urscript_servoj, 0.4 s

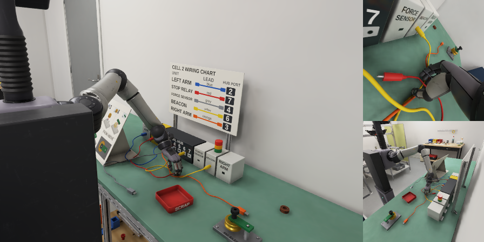R joints 114 38 -50 98 -3 -29 118, 116 -552 12, 1 -4 -100, -99 -15 0, 34, tips 13 15 104, 17 63 106, 3 62 105, -11 58 102. Torso joints 822. Base. Camera -658 47 585, 74 -60 -32, -62 -79 4
servoj([1.9890, 0.6619, -0.8704, 1.7109, -0.0593, -0.5136, 2.0588])
rq_move(146)
set_thumb([0.013, 0.015, 0.104])
set_index([0.017, 0.063, 0.106])
set_middle([0.003, 0.062, 0.105])
set_ring([-0.011, 0.058, 0.102])
set_torso([0.822])
set_base([0.000, 0.000, 0.0000])

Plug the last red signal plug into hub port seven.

servoj([2.0165, 0.6502, -0.8939, 1.7276, -0.0602, -0.5191, 2.0479])
rq_move(39)
set_thumb([0.012, -0.009, 0.102])
set_index([0.017, 0.079, 0.106])
set_middle([0.003, 0.079, 0.105])
set_ring([-0.009, 0.088, 0.099])
